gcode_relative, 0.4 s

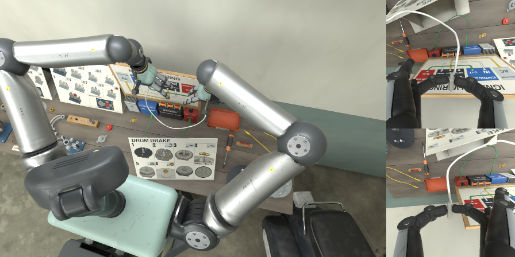R 520 -134 443, 14 6 -99, -11 99 5, 6, tips 0 -14 128, 23 89 140, 0 9 130, -23 78 145. L 521 107 447, 14 -8 -99, 9 99 -7, 7, tips 0 15 128, 23 -77 146, 0 -10 131, -23 -77 145. Base. Camera 88 -202 1208, 36 11 -93, 29 -96 0

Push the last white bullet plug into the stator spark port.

T1 G91 G1 X0.0 Y-0.7 Z-0.1 A0.0 B0.0 C0.0 S0.0
T2 G91 G1 X0.0 Y-0.8 Z0.0 A0.0 B0.0 C0.0 S0.0
M100 (base) -33.3 70.5 4.1
